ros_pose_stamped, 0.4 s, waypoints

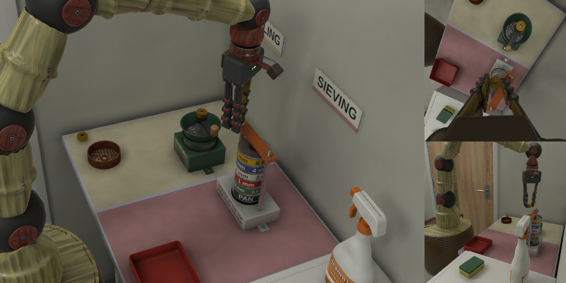R 573 55 263, -1 0 -100, 91 42 -1, 27. Camera -75 -809 1088, 43 64 -64, 86 -51 7
pose: {position: {x: 0.5730, y: 0.0553, z: 0.2633}, orientation: {x: -0.539, y: -0.842, z: 0.003, w: 0.003}}
gripper: {position: 0.0272}

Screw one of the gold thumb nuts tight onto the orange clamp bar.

pose: {position: {x: 0.5922, y: 0.0651, z: 0.2713}, orientation: {x: -0.409, y: -0.913, z: 0.002, w: 0.000}}
gripper: {position: 0.0217}
